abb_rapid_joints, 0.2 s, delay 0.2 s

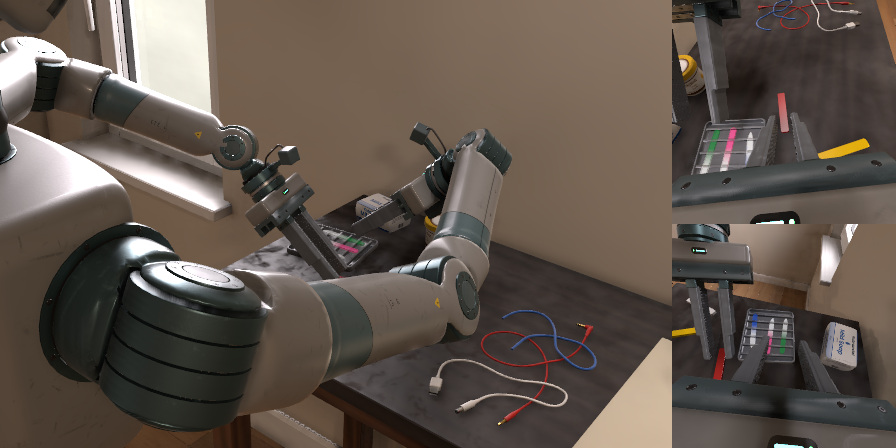R joints 64 -1 -31 47 74 -86 113, 766 97 60, -7 75 -66, 100 9 0, 50. L joints 88 43 -108 100 -73 30 -31, 652 84 18, 19 -67 -72, -96 -27 0, 24. Torso joints 624. Camera -251 -649 714, 69 56 -46, 64 -77 2
T_ROB_R: MoveAbsJ [63.8,-0.9,-31.0,46.6,73.8,-86.4,113.3], vmax, fine, tool0;
T_ROB_R: g_MoveTo 50.0;
T_ROB_L: MoveAbsJ [88.5,42.8,-108.4,100.2,-72.6,30.2,-31.5], vmax, fine, tool0;
T_ROB_L: g_MoveTo 23.7;
Set_torso [623.8];

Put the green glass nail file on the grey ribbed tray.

T_ROB_R: MoveAbsJ [66.2,2.8,-28.9,50.9,75.6,-91.9,116.5], vmax, fine, tool0;
T_ROB_R: g_MoveTo 60.0;
T_ROB_L: MoveAbsJ [89.6,44.0,-107.7,101.0,-71.7,31.6,-31.6], vmax, fine, tool0;
T_ROB_L: g_MoveTo 31.7;
